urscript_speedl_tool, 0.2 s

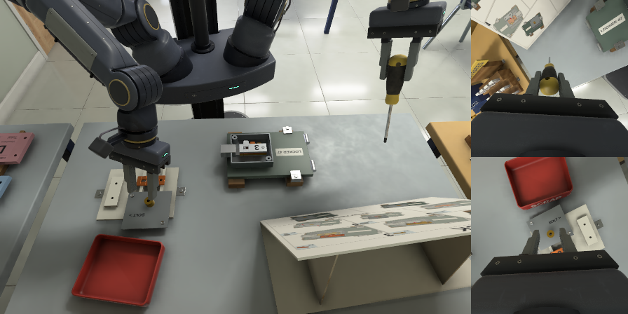R -209 497 269, -15 91 -40, -94 0 34, 41. L 322 341 448, 16 92 -35, -75 34 56, 33. Base. Camera 582, -1 82 58, 100 2 0

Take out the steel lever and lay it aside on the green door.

speedl(in_tool([-0.051, -0.064, -0.074, 0.17, -0.10, -0.72]), a=5) # right
rq_move(155) # right
speedl(in_tool([0.000, 0.000, 0.000, 0.00, 0.00, 0.00]), a=5) # left
rq_move(200) # left
set_base([0.000, 0.000, 0.00])
